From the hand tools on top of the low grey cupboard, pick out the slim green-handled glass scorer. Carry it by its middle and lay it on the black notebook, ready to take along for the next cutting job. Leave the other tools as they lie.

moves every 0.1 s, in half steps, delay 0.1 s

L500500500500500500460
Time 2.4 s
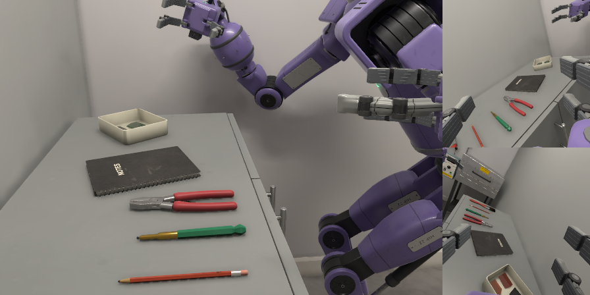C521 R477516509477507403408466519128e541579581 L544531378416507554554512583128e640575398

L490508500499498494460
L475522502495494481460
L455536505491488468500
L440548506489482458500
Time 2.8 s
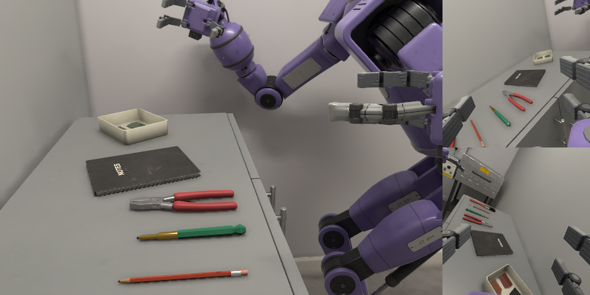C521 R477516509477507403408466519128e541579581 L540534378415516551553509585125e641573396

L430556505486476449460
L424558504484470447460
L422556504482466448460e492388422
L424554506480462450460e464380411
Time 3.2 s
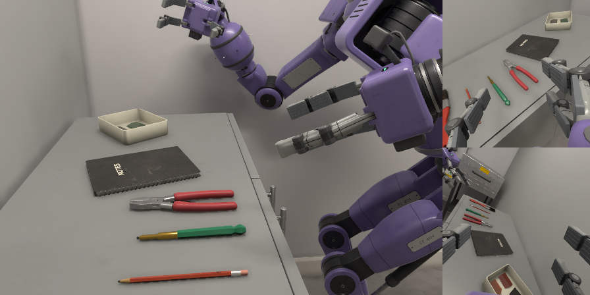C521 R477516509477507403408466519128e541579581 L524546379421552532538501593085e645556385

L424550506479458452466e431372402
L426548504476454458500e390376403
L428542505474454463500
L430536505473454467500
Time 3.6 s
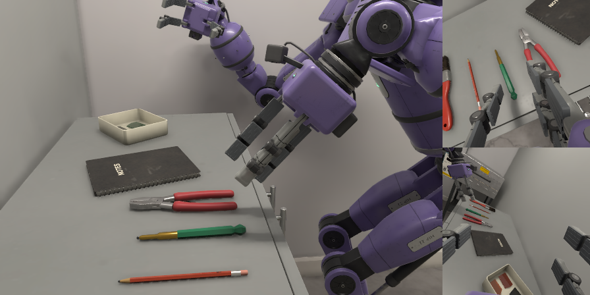C521 R477516509477507403408466519128e541579581 L508558380439579499509509599045e630530365

L441526503474458473500
L453518501477466482500
L471510501485480492500
L489502502494492497500
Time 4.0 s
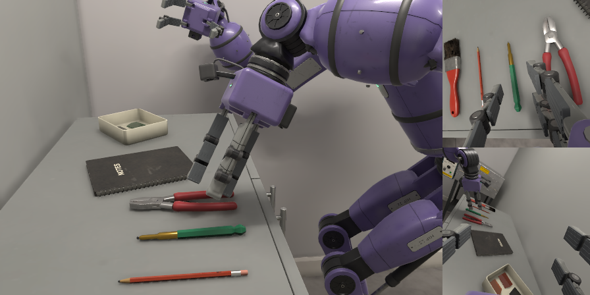C521 R477517509477507403408466519128e541579581 L496563381458585470485526595045e596512354

hold
hold
L498500498500500498500
L493502493506500491500
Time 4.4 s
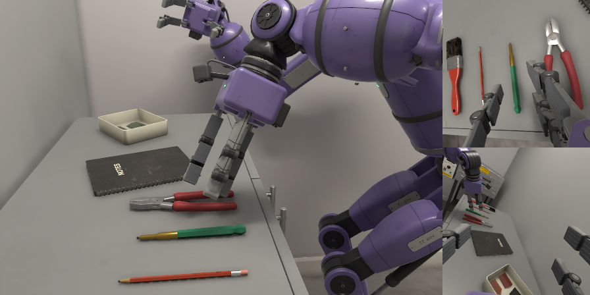C521 R477516509477507403408466519128e541579581 L496563381459585468483527595045e591510354

L490504488513500482500
L486504486520500477500
L483506483523500473500
L483510483523500471500
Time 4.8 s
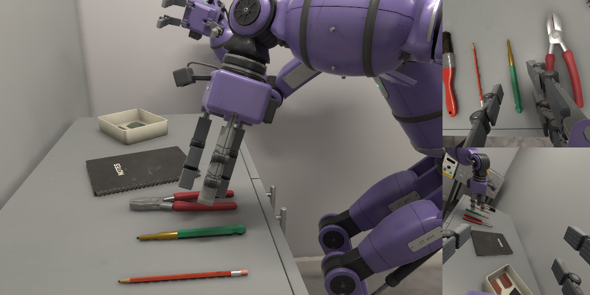C521 R477516509477507403408466519128e541579581 L493564378472593478486519597045e587509354

L484514483523500471500
L484520483521500473500
L484526483518500475500
L488538488513500482500
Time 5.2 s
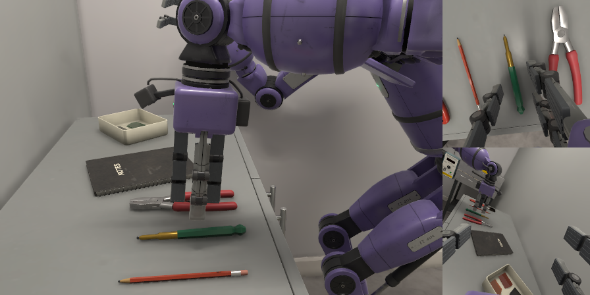C521 R477516509477507403408466519128e541579581 L490568375493600494489505599045e577505355

L493548493508500489482
L499544496505500497500e487490504
L500530498
L502516500
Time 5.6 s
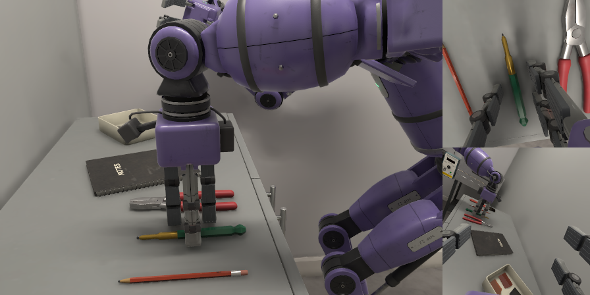C521 R477516509477507403408466519128e541579581 L488577373500600500489500599044e570503357

hold
L500504500500500500479
hold
hold
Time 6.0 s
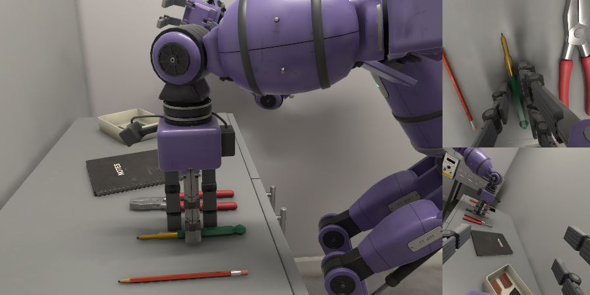C521 R477516509477507403408466519128e541579581 L488578373500600500490500599013e570502357

L502502500
L500496500
L500486500497500504500
L498470500492500509500
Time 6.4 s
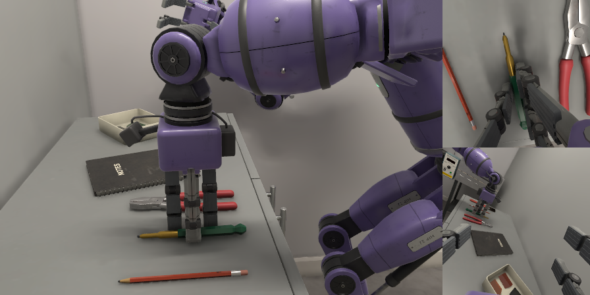C521 R477516509477507403408466519128e541579581 L488577373500600500489500599013e570502357

L500454500488500514500
L500456500490500515500
L500478500495500507500
hold
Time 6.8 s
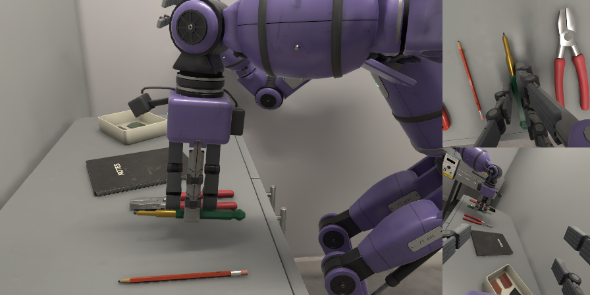C521 R477516509477507403408466519128e541579581 L489569373490599493489506599013e576504355

hold
hold
L492482515498500502500
L480466533495502505500
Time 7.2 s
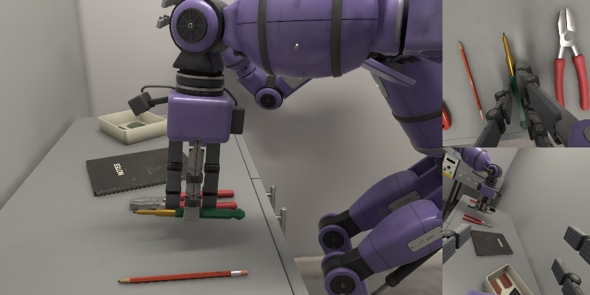C521 R477516509477507403408466519128e541579581 L488569373490599492489507599013e576504355

L471458552492504515500
L465458565486506524500
L462462569485508530500
L460470571487512532500
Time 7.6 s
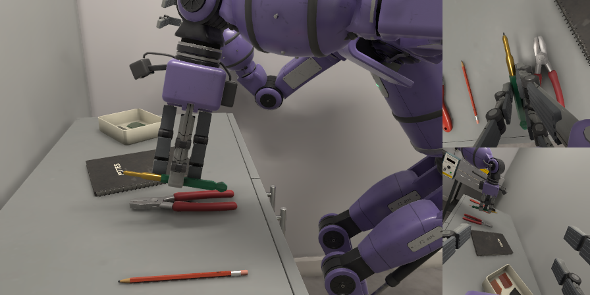C521 R477516509477507403408466519128e541579581 L482560386476596485491514599013e572503356

L455478578491514531500
L453486588496514526500
L450496593500516510500
L452504594507516495500
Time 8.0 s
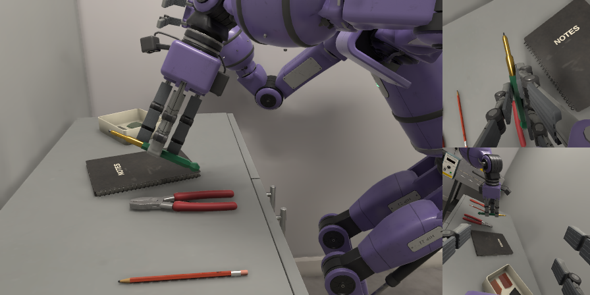C521 R477516509477507403408466519128e541579581 L472556403456588482498518598013e565500358

L458512584509514479500
L464518571511512471500
L472524558511510467500
L478530549510508465500e428476555
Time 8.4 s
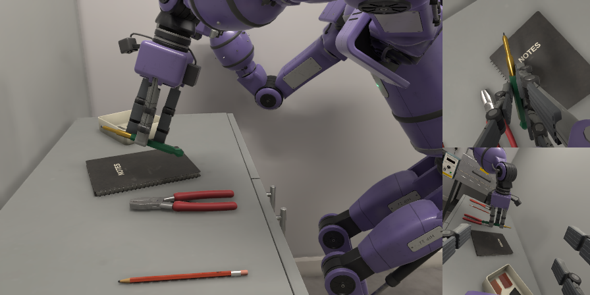C521 R477516509477507403408466519128e541579581 L463559421470595492510511599013e546490368

L481534542507506467500e430488556
L484538534507504471500
L488542526506502477500
L493546519505500483500
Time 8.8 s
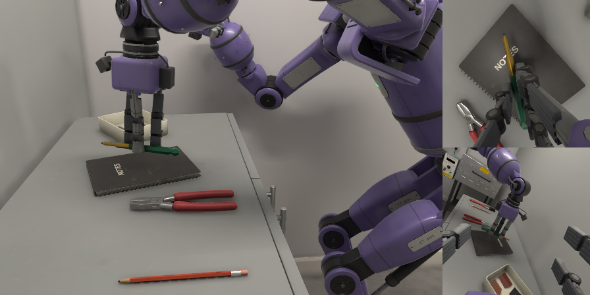C521 R477516509477507403408466519128e541579581 L459567430494600499515502599013e531487380

L496538510
L497526504500500498500
L500514500
hold
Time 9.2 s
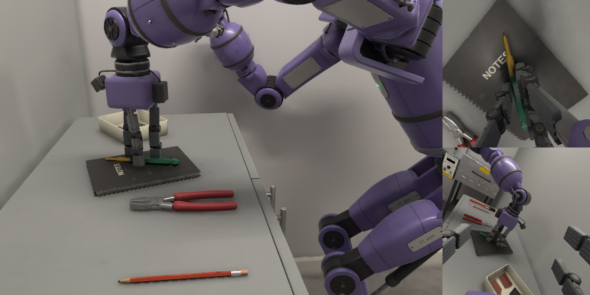C521 R477516509477507403408466519128e541579581 L458574432500600500516500599013e525488386

hold
hold
L500498500500500500510
hold
L500500500
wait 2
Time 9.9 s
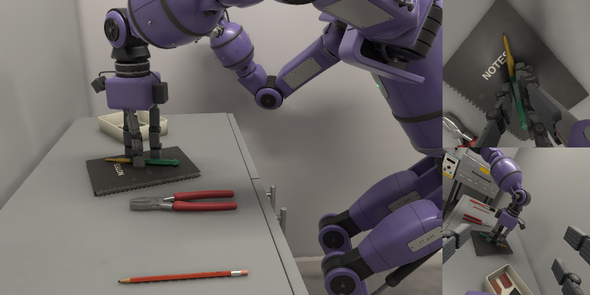C521 R477516509477507403408466519128e541579581 L458574432500600500515500599013e525488386

hold
L502490500500500500511
L502470500
L506452501499500506540
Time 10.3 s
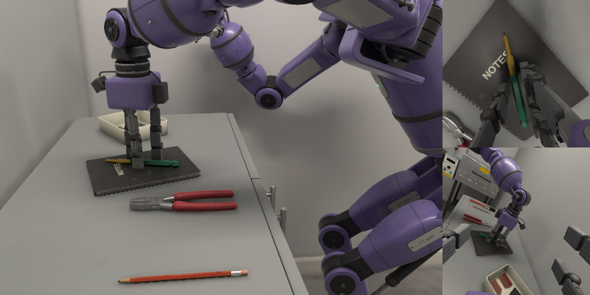C521 R477516509477507403408466519128e541579581 L458574432500600500515500599030e525488386

L512442502497500518540
L516444501498500526540
L518452501497500528540
L518462503495500530540
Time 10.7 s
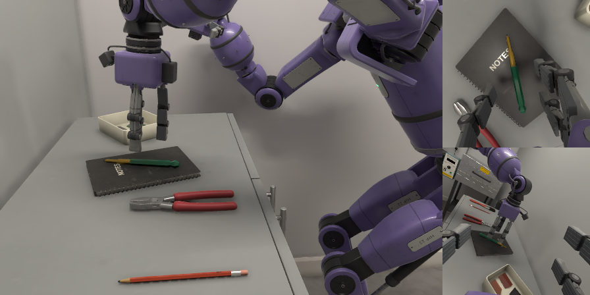C521 R477516509478507403408466519128e541579581 L461562432488599499515503599077e532485380

L518466503495500532534
L524466504497500532500
L532464505497500530500
L538464504496500526500
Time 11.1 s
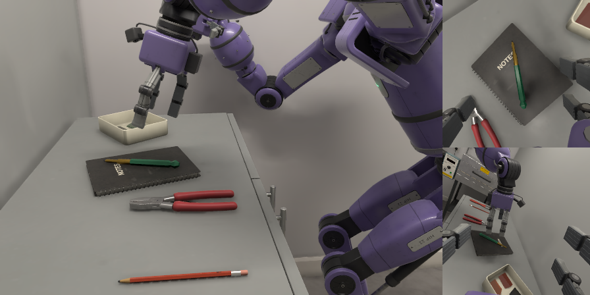C521 R477516509478507403408466519128e541579581 L465554432465593496514510599128e542488372

L540466504497500518500
L532476505498500510500
L514490502499500504500
hold
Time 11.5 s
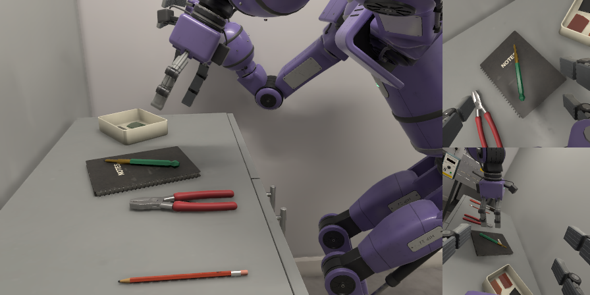C521 R477516509478507403408466519128e541579581 L473547433451587494512514598128e549491366

hold
L500500500
hold
hold
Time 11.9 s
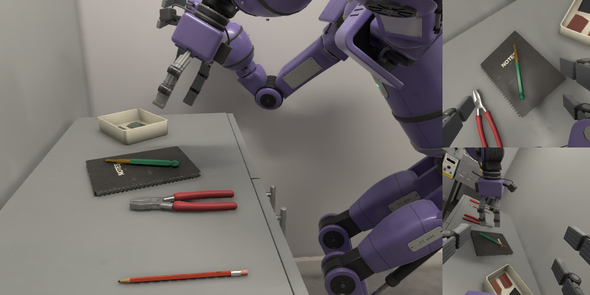C521 R477516509477507403408466519128e541579581 L473547433451587494512514598128e549491366

hold
hold
hold
hold
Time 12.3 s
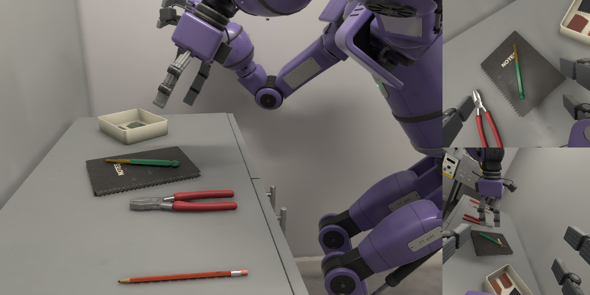C521 R477516509477507403408466519128e541579581 L473547433451587494512514598128e549491366

hold
hold
hold
hold
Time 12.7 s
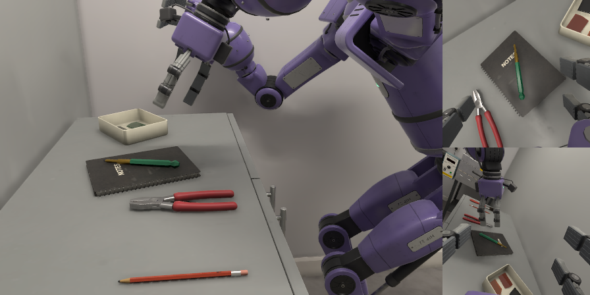C521 R477516509477507403408466519128e541579581 L473546433451587494512514598128e549491366

done
